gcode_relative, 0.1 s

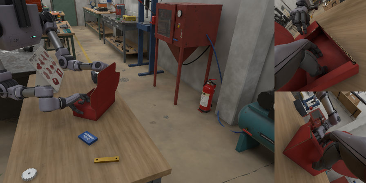R 569 -94 851, 49 47 -73, -6 86 52, 67, tips 15 6 124, 24 89 125, 5 88 125, -11 40 66, -27 37 59. L 558 68 797, 1 -1 -100, -7 100 -1, 39, tips 19 -20 123, 23 -72 125, 5 -75 125, -11 -40 64, -27 -37 59. Base. Camera 1231 -862 1447, -35 82 -45, 92 39 1

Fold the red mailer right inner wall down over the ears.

T1 G91 G1 X0.0 Y0.0 Z0.0 A0.0 B0.0 C0.0 S66.4
T2 G91 G1 X0.0 Y0.0 Z0.0 A0.0 B0.0 C0.0 S41.9
